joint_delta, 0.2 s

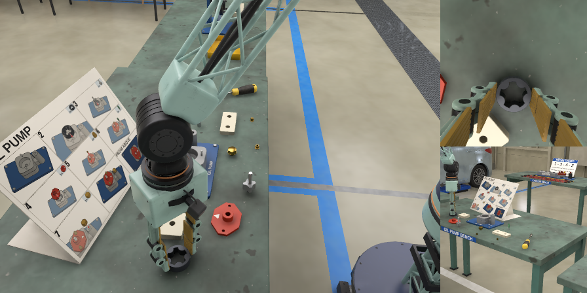R joints -20 54 90 0 36 65, 843 290 38, 0 0 -100, 72 70 0, 57. Torso joints 153. Camera 714 712 691, 7 -77 -63, -99 -10 2

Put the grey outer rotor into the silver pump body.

R500494501500505500490
